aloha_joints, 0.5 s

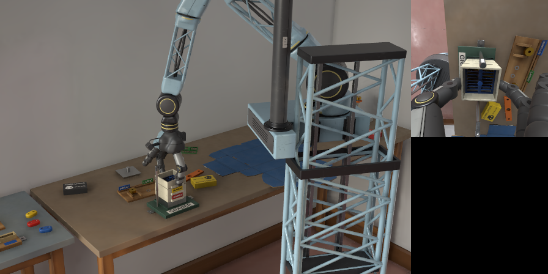R joints -67 44 2 123 -5 13 47, 254 491 122, 0 0 -100, 90 43 0, 74, tips 0 -49 176, 30 123 158, 0 49 179, -30 123 159. Torso joints 629. Base. Camera -1707 788 1078, 90 -20 -38, -21 -98 0
[-1.169, 0.769, 0.029, 2.140, -0.084, 0.230, 0.826, 0.49, 0.000, -0.049, 0.176, 0.030, 0.123, 0.158, 0.000, 0.049, 0.179, -0.030, 0.123, 0.159, 0.629, 0.000, 0.000, 0.000]

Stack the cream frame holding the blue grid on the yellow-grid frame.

[-1.174, 0.778, 0.027, 2.138, -0.082, 0.222, 0.829, 0.40, 0.000, -0.048, 0.176, 0.030, 0.124, 0.158, 0.000, 0.044, 0.178, -0.030, 0.124, 0.158, 0.629, 0.000, 0.000, 0.000]
